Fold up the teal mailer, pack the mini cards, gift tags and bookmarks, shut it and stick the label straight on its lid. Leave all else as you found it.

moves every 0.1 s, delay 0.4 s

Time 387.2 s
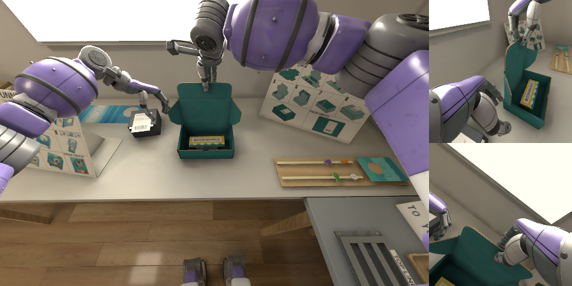C553 R493573363500600501493499600000t515540624i521553625m504552625r488551621e565527309 L448595356526589462436486424047t515484624i521420626m504423625r488422622e407552285

R499505499502500500500 Lt500495500i500506500m500505500r500505500
R499506497506501500500
R499507495511503500500 Lt500495500m500505500r500505500
R499507493515504501500 Lt500499500i500503500m500501500r500503500
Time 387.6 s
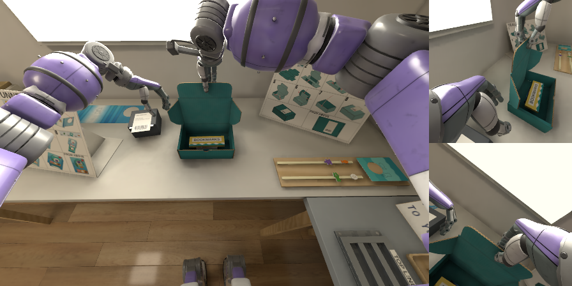C553 R493573363500600501493499600000t515540624i521553625m504552625r488551621e566527309 L448595359525589462437486424046t515484624i521423626m504423625r488422622e411551287

R499508492517503501500 Lt500494499i500504499m500502499
R499510491518502500500r501495498 L500500501t499500500i500501500m500501500
R499511491518502500500e502509500 Lt500499500i500499500
R499512490518501500500e500510500
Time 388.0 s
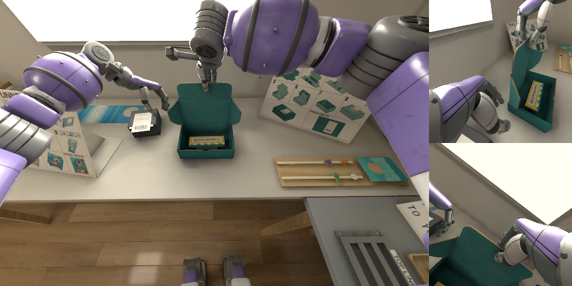C553 R493573362500600510495490599000t515540624i521553625m504553625r487552622e567528309 L448595359525589462437486424036t515479624i521429626m504428625r488427622e411551287

R499513491518500500500t504525489m501491496r501493497e499513500
R499514491518500501500m501492496r501495498e497516500
R499515492518500501500e495517501
R499517493517500500500
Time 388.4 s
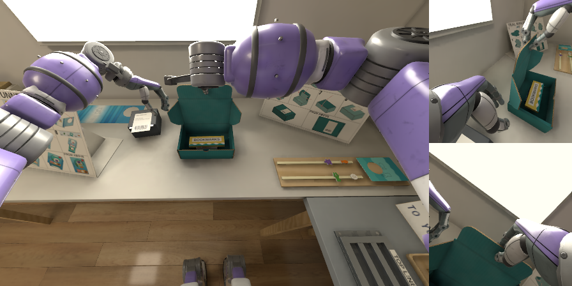C553 R493573360500593535498465593000t514541624i521553625m504553625r487554622e569530308 L448594359525589462437486424032t515477624i521430626m504429625r488429622e411551287

R499518493518500500500
R499519494518500500500
R499520495517500500500
R499520496517500500500e485521499
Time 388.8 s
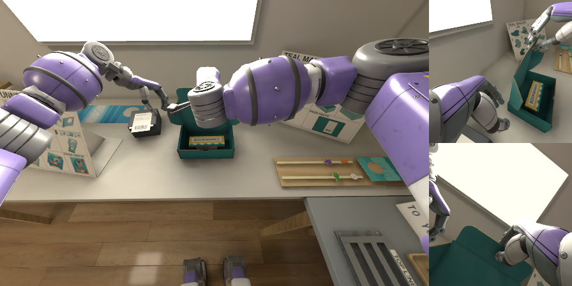C553 R493574357499580560499440580000t514543624i521555625m504555626r487556623e568534308 L448594359525589462437486424033t515477624i521429626m504429625r488429622e411551288

R499520496517500500500e485522498
R499518497518500500500e488528496
R499518497518500501500e491534493
R499519498518500501500t503524489r501494498e491535490
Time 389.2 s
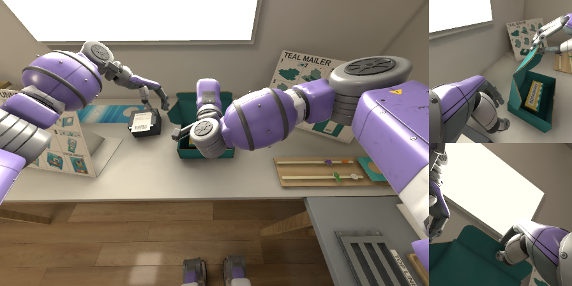C553 R493576354498561579499421561000t515544623i522556626m504556626r487557623e565542308 L448594359525589462437486424033t515477624i521429626m504429625r488429622e410551288

R499520498516500500500e492533489
R498520499513500500500e494531488
R498516500508499500500e496524490
R499512501503499500500
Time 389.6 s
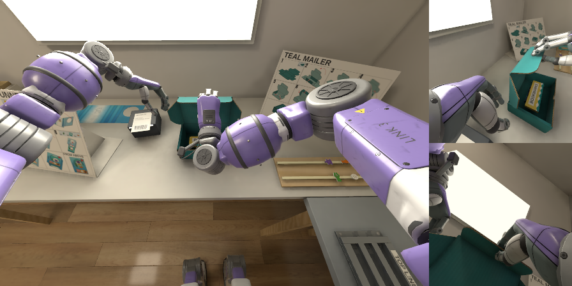C553 R493581353498538593500407538000t515543624i522555626m504556626r487556623e561552307 L448594359525589462437486424033t515477624i521429626m504429625r488429622e410551287

hold
hold
hold
R499503501492500500500t502513495i499492497m500494498r500497499e507502499
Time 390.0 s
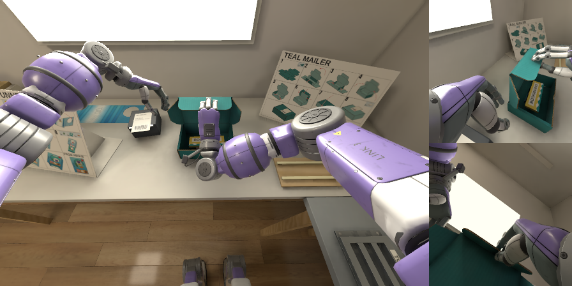C553 R493585353499517598500402517000t515542624i522556626m504557626r487556623e558563303 L448594359525589462437486424033t515477624i521429626m504429625r488429622e410551287

R499498502486500500500t499500500i500499500m500499500r500499500e515502497
R499493503482500500500t500499500i500501500m500501500r500501500e520501496
R499488503480500500500t500499500i500501500m500501500r500501500e519496497
R499485503479499500500t500499499i500502499m500502499r500502499e516489501
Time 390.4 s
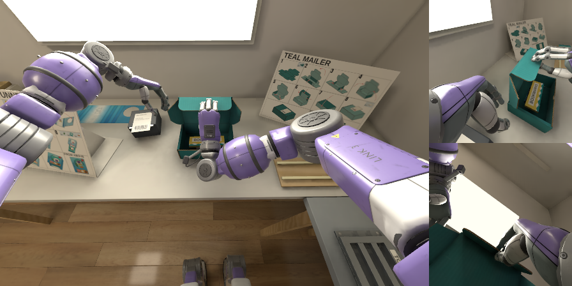C553 R493586353498516599500401516000t515542624i522556626m504557626r487556623e558564302 L448594359525589462437486424033t515477624i521429626m504429625r488429622e411551288

R499483502479499500500t500497500i500502500m500503500r501503499e513484504
R500484498481497500500t500490500i500508499m500508499r501504498e514483504
R501483492482494501500t501485500i500514499m500512499r501510498e518482502
R502483486483491502500t501486500r500509499
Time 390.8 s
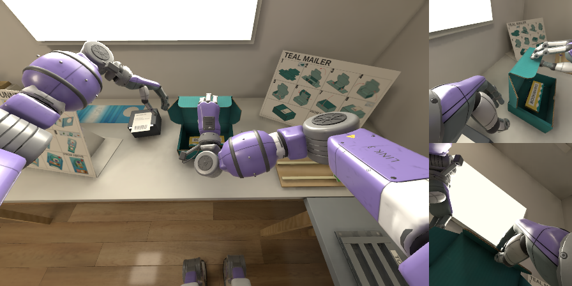C553 R493583353499537593500407537003t514540624i522558626m504559627r487557623e565564301 L448594359525589462437486424033t515477624i521429626m504429625r488429622e411550287

R504484484484490502500i500506500m500505500r500509500
R512489488484489502500
R522494495484488501500i499498500
R531498499484487501500i499499500e552475478
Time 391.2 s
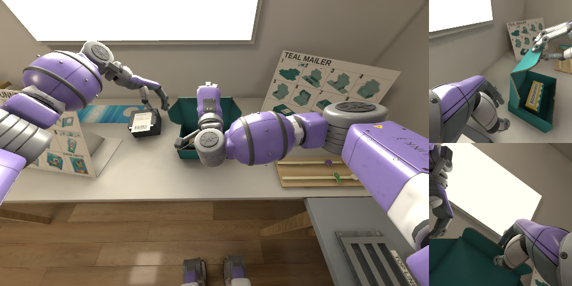C553 R493577351495562579497421562019t515532624i522566625m504566626r488563621e572557302 L448594359525589462437486424033t515477624i521429626m504429625r488429622e411550287

R535499502485487501500e553473472
R536500502485487501500e548474468
R536500503484487501500
R536501503484487501500
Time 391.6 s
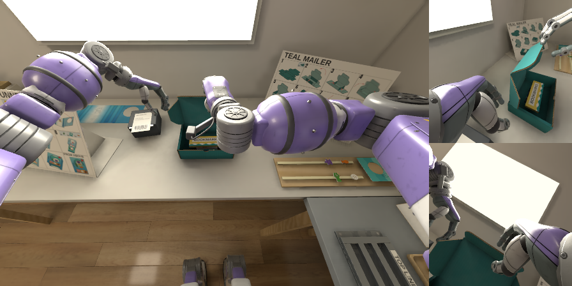C553 R497573346482578560488438577033t515523624i521572625m504571625r488571621e585550299 L448594359526589462437486424033t515477624i521429626m504429625r488429622e411550287

R535501503484487502500
R535501503484487502500
R533501504485488501500
R530504506485488500500
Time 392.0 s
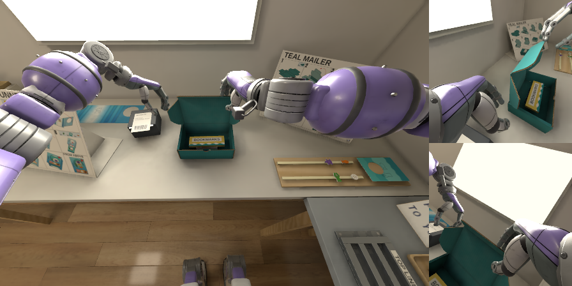C553 R512573346472589537472456585033t515523624i521571625m504571626r488571621e605539287 L448594359525589462437486424033t515477624i521429626m504429625r488429622e411550287

R526509510485488500500
R517519518484488499500
R508528525484488498500
R502535529484487496500e465512540
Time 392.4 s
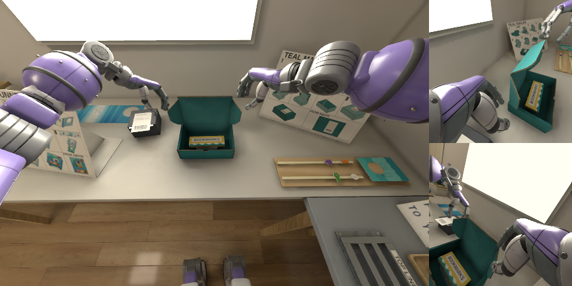C553 R526573346466594511457474587033t515523624i521571625m504571626r488571621e614531276 L448594359525589462437486424033t515477624i521429626m504429625r488429622e410550287

R501535530484488496500e457514542
R501530526487490497500e456514537
R502524521490492498500
R502514512494496498500
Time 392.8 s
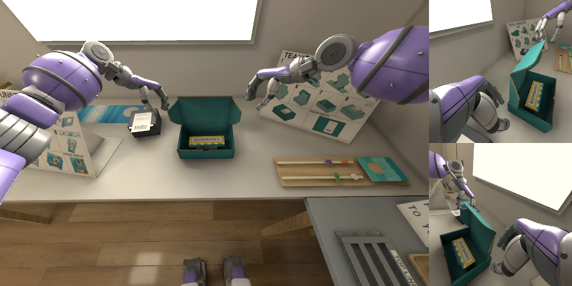C553 R534580353468594484443494582033t515523624i521571625m504571626r488571621e610531282 L448594359525589462437486424033t515477624i521429626m504429625r488429622e410550287

R501506505
hold
R501500500
R500500500 L501500500
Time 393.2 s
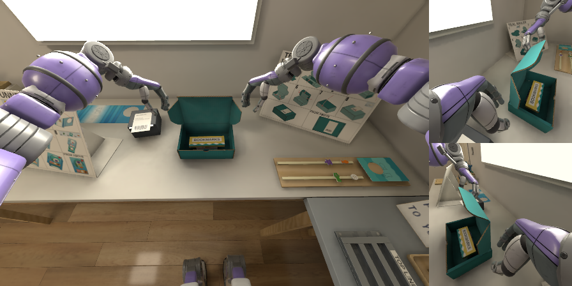C553 R535593362476589462431512571033t515523624i521571625m504571626r488571621e592537298 L448594359525589462437486424033t515477624i521429626m504429625r488429622e411550287

R493500500501500500500 L508500502500501500500
R484500500 L517500505500502500500
R474500500501500500500 L526500507500503500500
R468500500501500500500 L532501508500504499500
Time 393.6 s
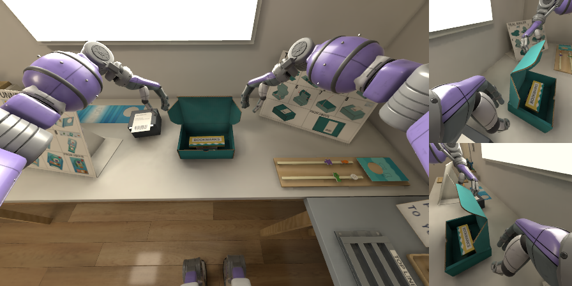C553 R535595364478589459430514570033t515523624i521571625m504571626r488571621e589538299 L448594359525589462437486424033t515477624i521429626m504429625r488429622e411551287

R469499499 L531501507e518497511
R474499499 L526500504501502500500
R481500500 L519499501
R487500500e494496503 L513500500
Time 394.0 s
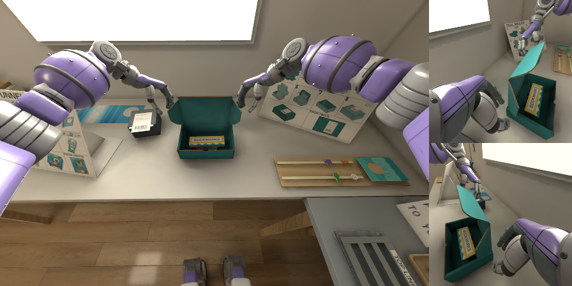C553 R529595364478589460430514570033t515523624i521571625m504571626r488571621e587538300 L455594361524589462435486426033t515477624i521429626m504429625r488429622e415550290

R493500500 L507501500
L503500500
hold
Rt501502500
